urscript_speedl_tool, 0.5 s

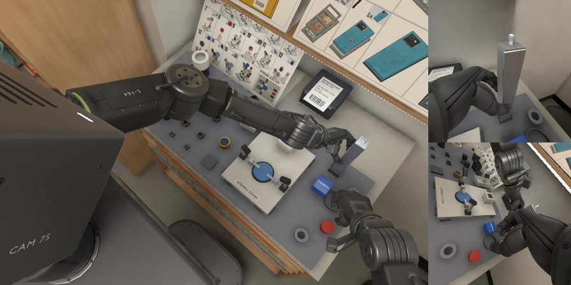R 257 714 141, 0 100 0, 4 0 100, 23, tips 12 22 104, 18 58 105, 3 58 105, -10 58 102, -23 60 92. L 327 769 307, 47 76 -44, -68 0 -73, 35, tips 12 -14 105, 20 -62 106, 5 -61 106, -9 -34 56, -18 -33 50. Base. Camera 883, -4 91 42, 100 5 0

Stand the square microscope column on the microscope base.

speedl(in_tool([0.000, 0.000, 0.000, 0.00, 0.00, 0.00]), a=5) # right
rq_move(180) # right
set_thumb([0.000, 0.000, 0.000]) # right
set_index([0.000, 0.000, 0.000]) # right
set_middle([0.000, 0.000, 0.000]) # right
set_ring([0.000, 0.000, 0.000]) # right
set_little([0.000, 0.000, 0.000]) # right
speedl(in_tool([-0.001, -0.001, 0.008, 0.00, 0.00, -0.01]), a=5) # left
rq_move(221) # left
set_thumb([0.000, -0.008, -0.001]) # left
set_index([0.000, 0.015, 0.000]) # left
set_middle([0.000, 0.006, 0.000]) # left
set_ring([0.000, 0.000, 0.000]) # left
set_little([0.000, 0.000, 0.000]) # left
set_base([0.000, 0.000, 0.000])
